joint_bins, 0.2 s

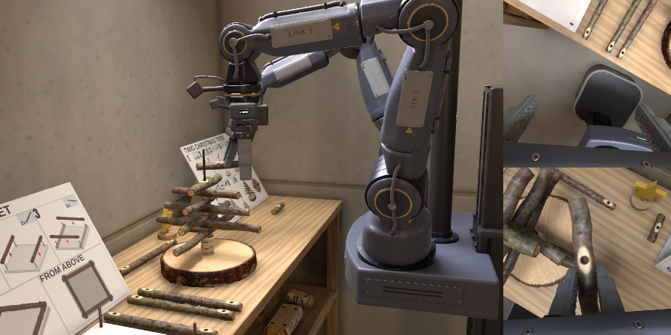R joints -14 25 -1 95 -17 46 -9, 532 -121 256, 31 18 -93, 50 -87 0, 20. L joints -4 -7 -8 102 -21 83 18, 331 330 342, 0 0 -100, 34 -94 0, 110. Torso joints 537. Base. Camera 29 1238 535, 30 -93 -20, -95 -30 -2

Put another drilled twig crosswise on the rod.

98 126 118 120 115 143 182 1 128 128 128 128 128 128 128 255 128 128 128 128
